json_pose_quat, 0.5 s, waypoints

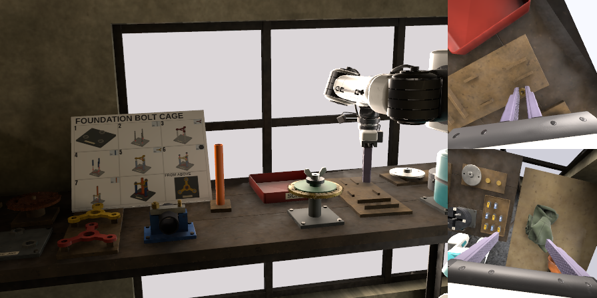R 348 -480 323, 0 0 -100, 0 -100 0, 128. L 571 21 28, 0 0 -100, 90 -45 0, 16. Base. Camera -718 797 471, 95 -22 -22, -23 -97 -3
{"right": {"position": [0.348, -0.480, 0.323], "rotation": [0.000, -1.000, 0.000, 0.000], "gripper": 0.128}, "left": {"position": [0.571, 0.021, 0.028], "rotation": [0.001, 0.850, 0.527, -0.001], "gripper": 0.016}, "base": [0.000, 0.000, 0.000]}

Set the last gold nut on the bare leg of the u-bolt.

{"right": {"position": [0.347, -0.480, 0.323]}, "left": {"position": [0.554, 0.053, 0.132], "rotation": [-0.001, 0.640, 0.768, 0.001], "gripper": 0.000}}
